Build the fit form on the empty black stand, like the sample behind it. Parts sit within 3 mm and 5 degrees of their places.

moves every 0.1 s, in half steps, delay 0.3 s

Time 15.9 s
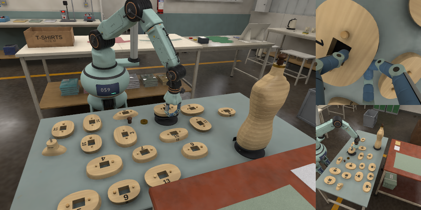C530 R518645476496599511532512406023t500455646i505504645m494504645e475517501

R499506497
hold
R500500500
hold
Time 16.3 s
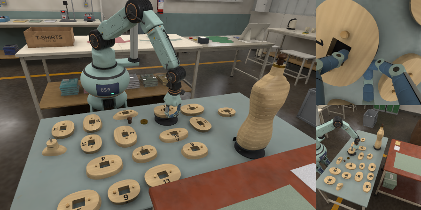C530 R518647475496599511532512406023t500454646i505503645m494503645e475518501

hold
Rt500487500i506503500m494503500
Rt500481499
Rt500479499
R500502500t500493499i506504500m495504499
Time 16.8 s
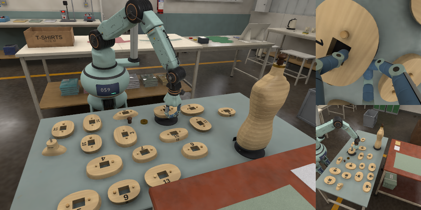C530 R518647475496599511532512406023t500454646i505503645m494503645e475519501

Rt500506501i508505502m493505501
Rt500510501m493504502
Rt500508501m495503502
hold
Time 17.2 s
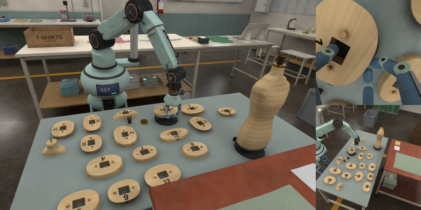C530 R518647475496599511532512406045t500435646i511506644m488506644e475519501

hold
R500488500
R500474500498496499500
R502454504498480499500
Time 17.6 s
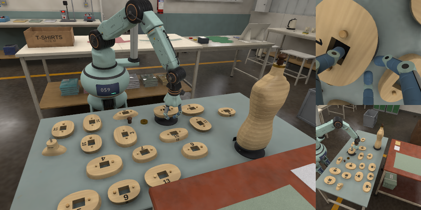C530 R518648475496599511532512406048t500445647i518510646m482510646e475519500

R504438509500462500500
R512440519500448500500
R519448530498436499500
R524466538498432499500
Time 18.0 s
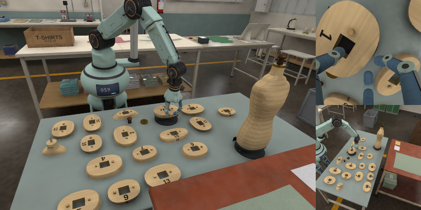C530 R519642475495599510538511408048t500446647i518510646m482510646e474515502

R526480543500432500500
R526494543500432500500
R527502541498432499500
R525506540501432498500
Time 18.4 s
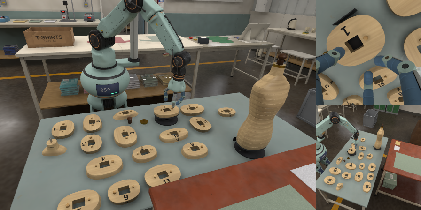C530 R523630482492599506579510439048t500446647i518510646m482510646e473508509

R523508539501434498500
R521510538501432498500
R521510538499430497500
R524512538499430497500
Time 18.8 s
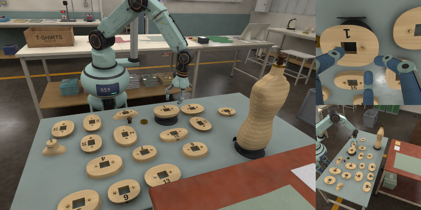C530 R528631491490600502599510486048t500446647i518510646m482510646e477507514

R523512537500432500500
R521512536501432498500
R521512536501432498500
R521514536501432498500
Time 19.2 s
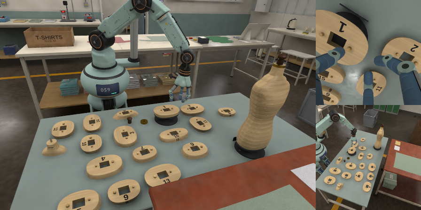C530 R533633499492600497592509537048t500446647i518510646m482510646e481508519

R523514537501432498500
R523514537500432500500
R523514539500432500500
R524514542503432499500
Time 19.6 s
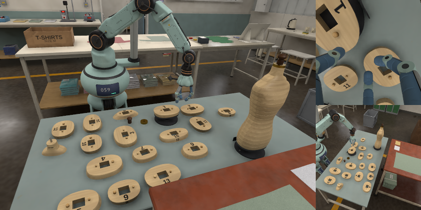C530 R538636507495600494562507578048t500446647i518510646m482510646e484509524

R525516540503434499500
R529520545501432498500
R530522548501434498500
R526524546500444500500
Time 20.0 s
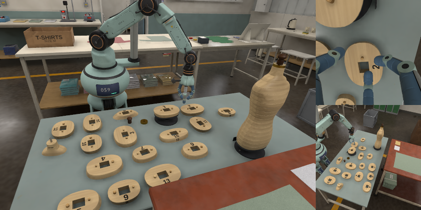C530 R543639514498600494521507597048t500446647i518510646m482510646e487512528

R523524537500456500500
R516522524500470500500
R507516511501484498500
R502508504
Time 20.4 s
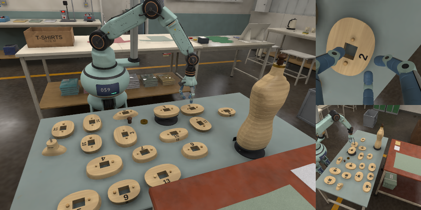C530 R550644525501600494470506595048t500446647i518510646m482510646e491516533

hold
R500500500
hold
R500502500
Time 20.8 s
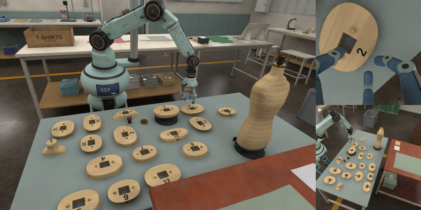C530 R551647528502600495460506591048t500446647i518510646m482510646e493519535

R498518499
R498534499
R500542500
R500540500
R497532501
R500522500500500500500
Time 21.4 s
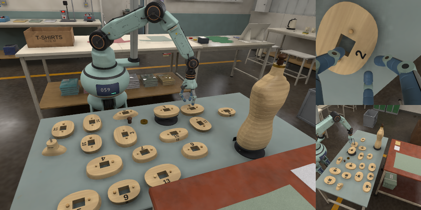C530 R551651528502600495460506592048t500446647i518510646m482510646e495521534

R500512500
hold
hold
Rt500505500i496498501m503498501
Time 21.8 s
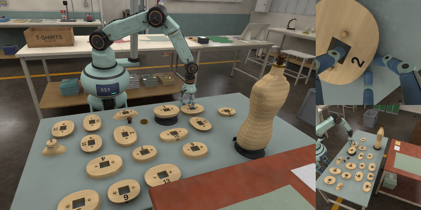C530 R551658528502600495460505592048t500446647i518510646m482510646e497526534

hold
Rt500505500i496498500m504498500
Rt500505500i494497500m505497500
Rt500505500i495497500m505497500
Rt500500499i495497500m505497500
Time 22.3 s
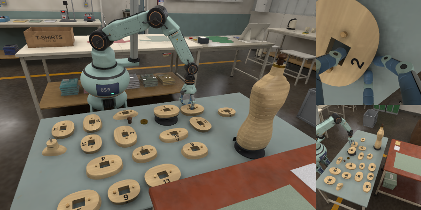C530 R551658528502600495460506592043t500449647i516509647m483509647e497527534

Ri499499499m506497499
Rt500509499i490494494m509494495
Rt500520497i482489487m517490488
Rt500527494i476485481m521486482
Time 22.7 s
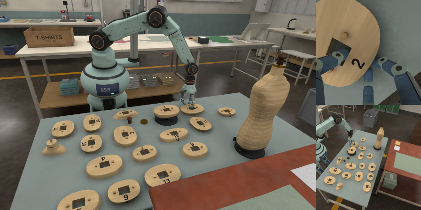C530 R551658528502600495460506592034t500453647i511507648m488507647e497527534

Ri480485484m519486484
Rt500526494
Rm518485485
Rt500525494i481484484
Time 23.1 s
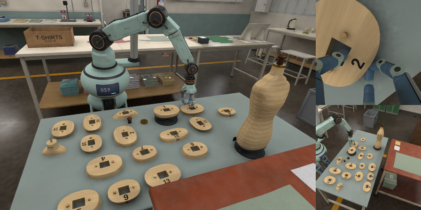C530 R551658528502600495460506592025t500454646i505505644m494505645e497527534

R500498500
R500488500
R498476499t500524494i482483485
R497454498
R491434495500502500500m517484485
R479416488
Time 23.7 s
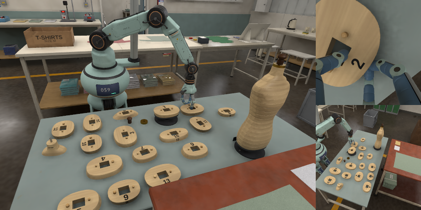C530 R551657528502600495460506592024t500454646i505505644m494505645e497526534

R466410480499502502500
R453418470499504502500t500525494i484483485
R439428462500504500500
R427446454500504500500
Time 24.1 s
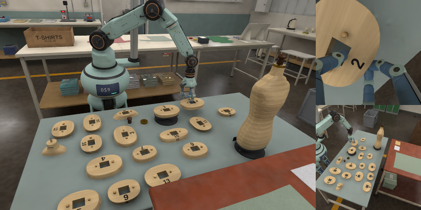C530 R549644526502600495461505592024t500454646i505505645m494505645e491515534

R420464450i484482486m516484486
R417486448499504502500
R415504447499504502500
R424518452
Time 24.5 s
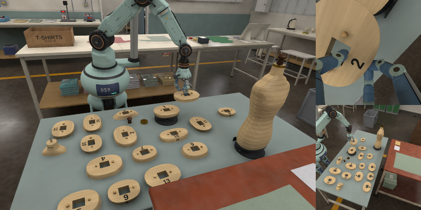C530 R536629518502600495464506593024t500454646i505504645m494504645e479500530

R433528460499502502500i486482486m516484487
R450532470
R466530480
R480524486
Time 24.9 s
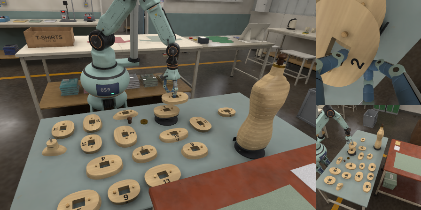C530 R518629508501600495466505594024t500453646i504504645m493504645e470495524

R490516494498502499500i486482486m515484487
R498508499
hold
hold
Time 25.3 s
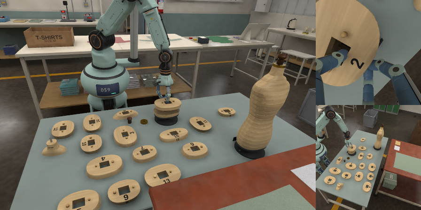C530 R510635503501600495466505594024t500453646i505504645m493504645e469497519

Rt500526493i487482486m514485487
hold
R497502501i488481487m513484488
R497506501498498499500
R497508501
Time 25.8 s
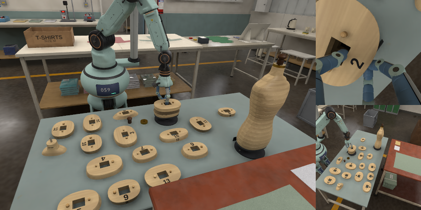C530 R510636503501600495467506594024t500453646i505504645m493503645e470497519

R497508501498498499500
R497508501
R499508502i489482488m512485489
R500508500
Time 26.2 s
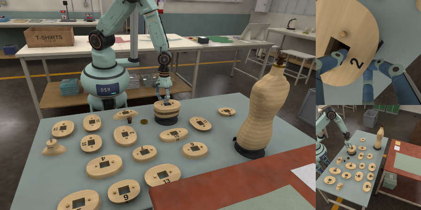C530 R509638503502600494466506594024t500452646i505503645m493503645e470498519

R500508500
R500508500
R500508500
R500508500i490482488m511484489
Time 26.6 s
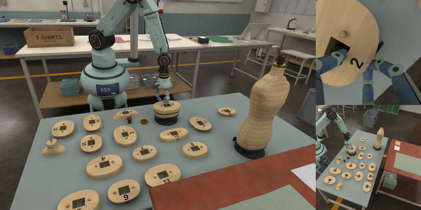C530 R509640503502600494466507594025t500452646i505503645m493503645e471499518

R499506502
R499504502
hold
hold
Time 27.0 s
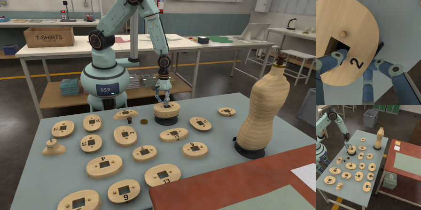C530 R509642503502600494466507594025t500452646i505503645m493503645e472500518

Rt500501500i502499499m497500499
Rt500488500i506503500m494503500
Rt500484499m494503500
Rt500484498i506503499m494503499
Rt500499500i507504501m494504500
